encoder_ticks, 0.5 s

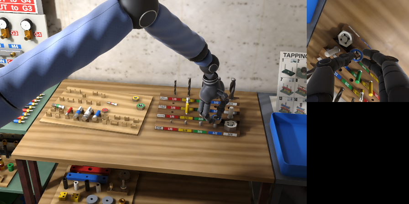R joints 26 124 -95 76 -26 29 -13, -5 -1187 82, -4 -22 -97, 16 96 -23, 22, tips 0 -23 176, 15 22 177, -15 22 178. Torso joints 663. Base. Camera -827 -118 967, 64 -56 -53, -66 -76 1
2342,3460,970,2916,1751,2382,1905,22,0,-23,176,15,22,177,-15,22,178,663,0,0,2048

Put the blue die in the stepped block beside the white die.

2337,3448,969,2905,1746,2390,1907,7,0,-3,167,15,11,174,-15,8,173,663,0,0,2048
